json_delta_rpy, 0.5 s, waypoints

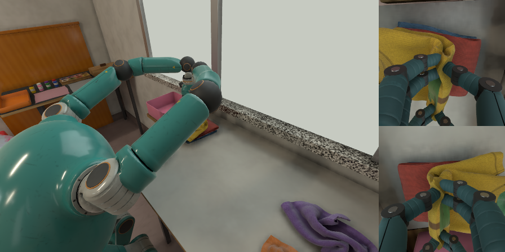R 612 -28 109, 0 2 -100, -98 18 0, 0, tips 0 -10 143, 12 5 146, -12 5 146. L 640 73 110, 1 0 -100, 99 -17 1, 0, tips 0 9 143, 12 -8 145, -12 -8 145. Base. Camera 56 -584 598, 54 63 -56, 72 -68 -8

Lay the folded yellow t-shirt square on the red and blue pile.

{"right": {"position": {"x": 14.2, "y": -2.4, "z": -10.0}, "thumb": {"thumb_x": 0.0, "thumb_y": 16.7, "thumb_z": -9.3}, "index": {"index_x": 0.0, "index_y": -16.0, "index_z": -8.3}, "middle": {"middle_x": 0.0, "middle_y": -17.0, "middle_z": -9.1}}, "left": {"position": {"x": 14.2, "y": -2.4, "z": -10.0}, "rotation": {"roll": -0.6, "pitch": -1.9, "yaw": 0.0}, "thumb": {"thumb_x": 0.0, "thumb_y": -16.7, "thumb_z": -9.1}, "index": {"index_x": 0.0, "index_y": 14.9, "index_z": -7.2}, "middle": {"middle_x": 0.0, "middle_y": 14.2, "middle_z": -7.4}}, "base": {"forward": 0.0, "left": -0.1, "turn_left": 0.0}}
